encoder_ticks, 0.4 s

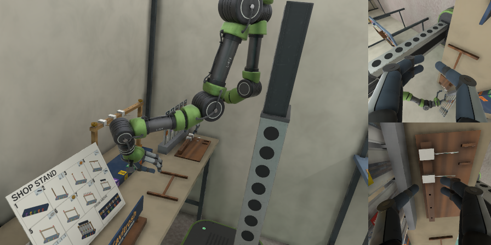R joints 26 -12 82 30 -40 131, 384 -332 93, -3 -1 -100, -100 -9 3, 43, tips 0 -30 145, 12 29 147, -12 30 147. L joints 47 6 78 19 -102 151, 279 404 216, -61 -51 -61, 74 -8 -66, 22, tips 0 20 145, 12 -19 147, -12 -19 146. Torso joints 823. Base. Camera -123 1290 794, 30 -88 -36, -93 -36 10
2342,1908,2985,2386,1595,3538,43,0,-30,145,12,29,147,-12,30,147,2585,2116,2932,2260,884,3761,22,0,20,145,12,-19,147,-12,-19,146,823,0,0,2048

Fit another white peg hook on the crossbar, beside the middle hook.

2345,1920,2946,2398,1622,3527,43,0,-30,145,12,29,147,-12,30,147,2585,2115,2932,2260,884,3761,22,0,20,145,12,-19,147,-12,-19,146,823,0,0,2048
